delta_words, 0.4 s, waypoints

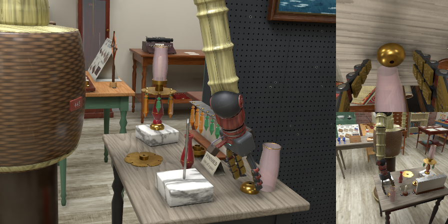R 267 480 1061, 36 89 28, -49 -8 87, 76. Base. Camera 524, 1 26 96, 100 -6 0

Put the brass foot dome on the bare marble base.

R right 13 down 17 away 7 cw 1 close 17 B500500500
